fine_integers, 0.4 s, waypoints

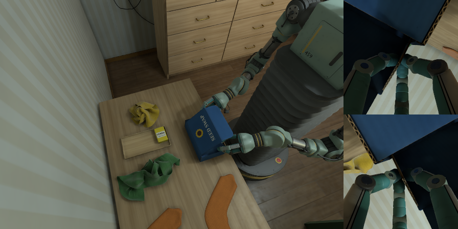R 528 -105 107, 93 15 -33, 20 54 82, 0, tips 0 -7 146, 8 6 147, -7 1 145. L 541 96 109, 89 -30 -34, -12 56 -82, 1, tips 0 8 146, 9 -6 146, -7 -1 146. Base. Camera 868 319 935, -19 -49 -85, -92 38 -1
52756,-10506,10740,8592,17969,8046,0,0,-689,14621,756,615,14668,-682,86,14545,54136,9583,10940,-7227,18911,-9028,74,0,809,14612,852,-598,14617,-658,-68,14585,0,0,0

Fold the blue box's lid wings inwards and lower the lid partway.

52810,-10349,10405,8586,18106,8033,865,0,888,13683,-1165,-750,13176,1282,-741,13237,54116,9614,10825,-7219,19127,-8944,989,0,1367,14654,1269,-891,14649,-1100,-344,14622,18,-7,-1
